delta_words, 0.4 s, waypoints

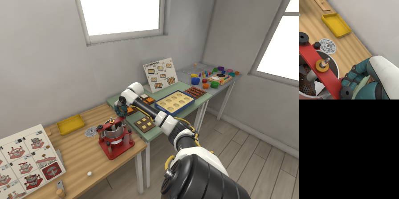R -170 527 610, 1 100 1, -86 1 51, 19, tips 14 28 124, 24 61 125, 6 63 126, -10 41 57, -21 41 52. Base. Camera 746, 0 56 83, 100 0 0

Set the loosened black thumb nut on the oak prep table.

R up 1 ccw 3 tipleft 1 close 15t501515496i499494498m499491497r500502499l500501500 B500500500
